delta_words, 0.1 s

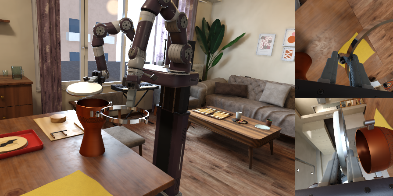R -298 233 1158, -10 11 -99, 1 99 11, 17. L -53 254 867, -5 95 -31, -12 -32 -94, 26. Base. Camera 575, 2 24 97, 100 -8 0

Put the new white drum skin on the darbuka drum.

R right 28 up 1 near 34 ccw 6 close 17 L up 1 near 1 tipaway 0 close 26 B500500500
